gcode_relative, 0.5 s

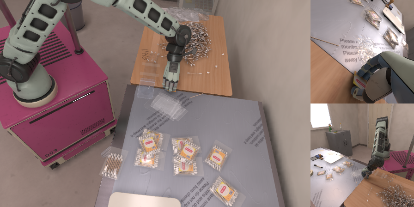R 688 419 12, -7 7 -100, 70 -71 -10, 24, tips 13 24 103, 18 60 105, 3 62 105, -10 60 102, -23 62 92. Camera 1089 -40 703, -43 39 -81, 61 79 5

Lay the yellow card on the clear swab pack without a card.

G91 G1 X5.4 Y-6.7 Z1.5 A0.2 B0.2 C0.0 S11.9
M100 (thumb) 0.1 3.1 -0.2
M100 (index) 0.0 -4.4 -0.1
M100 (middle) 0.0 -4.8 -0.1
M100 (ring) 0.0 -4.9 0.0
M100 (little) -0.2 -5.1 0.0
